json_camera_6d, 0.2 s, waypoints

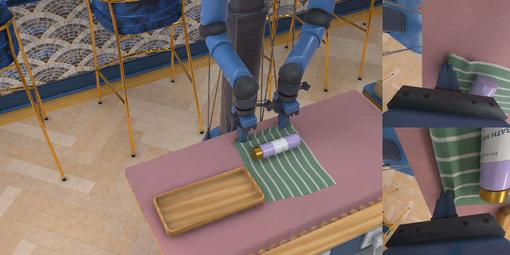R 178 35 1653, 1 72 69, 40 63 -67, 2. L 328 -13 1699, 2 72 69, 40 63 -67, 2. Base. Camera 1201, -1 -71 -70
{"right": {"position": [0.178, 0.035, 1.653], "rotation": [0.917, -0.284, 0.279, 0.398, 0.629, -0.668], "gripper": 0.002}, "left": {"position": [0.328, -0.013, 1.699], "rotation": [0.917, -0.287, 0.277, 0.398, 0.629, -0.668], "gripper": 0.002}, "base": [0.000, 0.000, 0.000]}

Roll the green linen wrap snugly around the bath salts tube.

{"right": {"position": [0.179, 0.023, 1.635], "rotation": [0.918, -0.282, 0.280, 0.398, 0.637, -0.660], "gripper": 0.000}, "left": {"position": [0.329, -0.025, 1.681], "rotation": [0.917, -0.287, 0.277, 0.398, 0.636, -0.661], "gripper": 0.000}, "base": [0.000, 0.000, 0.000]}
